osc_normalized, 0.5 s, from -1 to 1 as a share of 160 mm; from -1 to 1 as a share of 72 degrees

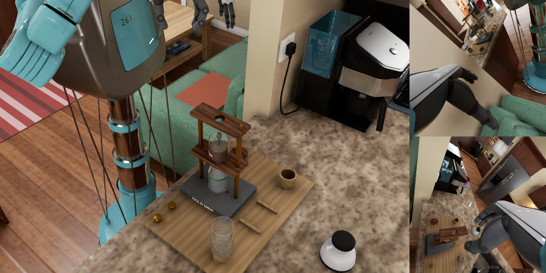R 387 -220 573, 0 0 -100, 87 50 0, 52, tips 15 13 124, 21 80 125, 4 80 125. L 200 509 244, 0 0 -100, -64 77 0, 96, tips 15 12 123, 21 -106 124, 4 -106 125. Base. Camera 772 -912 938, -32 68 -66, 91 42 -1

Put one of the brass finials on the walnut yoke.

[0.035, -0.201, -0.726, 0.000, 0.000, -0.007, 0.12, 0.000, 0.048, -0.002, 0.000, -0.038, -0.003, 0.000, -0.027, -0.002, 0.000, 0.000, 0.000, 0.000, 0.000, 0.000, -1.00, 0.000, 0.000, 0.000, 0.000, 0.000, 0.000, 0.000, 0.000, 0.000, 0.000, 0.000, 0.000]
